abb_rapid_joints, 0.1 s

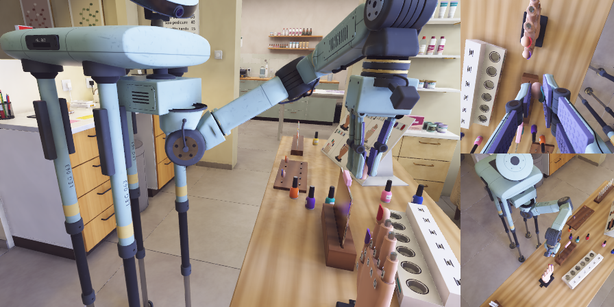R joints -37 119 71 88 60 108 7, 684 -121 284, -1 1 -100, -93 -37 1, 16. Torso joints 605. Base. Camera 655 -613 451, -40 86 -33, 90 43 2
MoveAbsJ [-36.7,118.6,71.2,88.1,60.1,108.0,7.3], vmax, fine, tool0;
g_MoveTo 15.7;
Set_torso [604.5];
Set_base [0.0,0.0,0.0];

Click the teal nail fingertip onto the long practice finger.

MoveAbsJ [-27.5,119.6,75.4,79.4,62.0,108.0,6.0], vmax, fine, tool0;
g_MoveTo 0.0;
